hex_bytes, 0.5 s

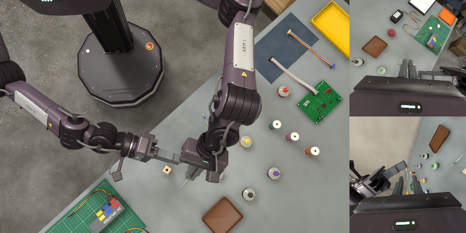R 7 783 -1, 93 23 -27, -27 95 -14, 24. L 46 774 -42, -30 80 -52, -94 -16 30, 4. Camera 994, 0 99 15, 100 0 0

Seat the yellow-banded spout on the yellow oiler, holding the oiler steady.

7FF8028048027FC7EBC9185283082A7FB84A796FF6
